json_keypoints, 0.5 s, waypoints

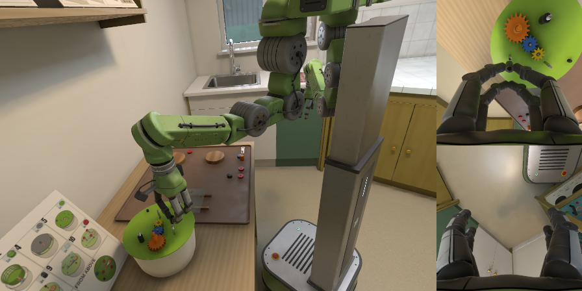R 251 -384 86, 0 0 -100, 0 100 0, 126, tips 18 -74 147, 18 74 147, -18 74 147, -18 -74 147. L 125 647 182, 0 0 -100, 100 9 0, 9, tips 18 13 146, 18 -13 146, -18 -7 146, -18 5 146. Base. Camera -328 855 647, 66 -57 -49, -70 -71 -12
{"right": {"points": [250.9, -384.1, 205.7, 250.8, -457.1, 85.8, 250.9, -311.0, 85.7], "thumb": [18.4, -73.9, 146.7], "index": [18.4, 73.7, 146.7], "middle": [-18.4, 73.7, 146.7], "ring": [-18.4, -73.7, 146.7]}, "left": {"points": [125.2, 646.7, 301.8, 139.5, 648.0, 181.8, 110.4, 645.3, 181.9], "thumb": [18.2, 12.6, 146.3], "index": [18.4, -12.7, 146.1], "middle": [-18.4, -6.6, 145.7], "ring": [-18.4, 4.7, 146.0]}, "base": [0.0, 0.0, 0.000]}

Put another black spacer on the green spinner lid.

{"right": {"points": [251.6, -384.5, 205.6, 251.5, -457.5, 85.6, 251.6, -311.4, 85.6], "index": [18.4, 73.6, 146.7], "middle": [-18.4, 73.6, 146.7], "ring": [-18.4, -73.6, 146.7]}, "left": {"points": [125.1, 652.4, 293.8, 134.9, 653.2, 173.8, 115.0, 651.4, 173.9], "thumb": [18.2, 5.3, 142.7], "index": [18.4, -1.2, 141.5], "middle": [-18.4, 3.5, 140.9], "ring": [-18.4, -6.8, 140.2]}, "base": [-0.2, -0.1, 0.000]}
